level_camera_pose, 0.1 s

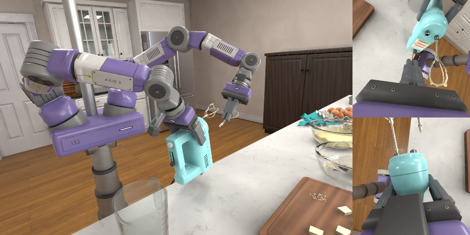R 24 249 602, 32 86 40, 79 0 -62, 80. L 167 223 709, -49 79 -36, -80 -24 55, 4. Camera 427, -2 28 96, 100 8 0
R506562401532586540579500438080 L542556427451579464420476555004

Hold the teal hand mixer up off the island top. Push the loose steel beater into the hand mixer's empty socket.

R506561401532585541580500439070 L536552422451579463420476555000
